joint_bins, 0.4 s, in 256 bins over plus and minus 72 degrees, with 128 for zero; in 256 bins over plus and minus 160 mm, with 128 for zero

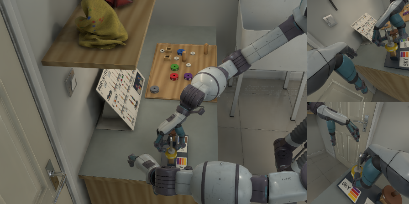R joints 61 4 -61 86 29 -58 51, 683 322 113, -9 43 -90, 92 38 9, 20, tips 24 29 134, 25 86 136, 9 54 90. L joints 65 64 -55 74 118 -48 -61, 766 486 150, 18 -18 -97, -67 70 -26, 119, tips 22 14 152, 30 -130 154, 6 -130 154. Torso joints 525. Base. Camera 598 1230 1225, 12 -73 -67, -99 -13 -4

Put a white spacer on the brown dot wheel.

129 129 129 130 129 126 128 42 128 128 128 128 128 128 128 128 128 128 128 128 128 128 128 128 255 128 128 128 128 128 128 128 128 128 128 128 128 128
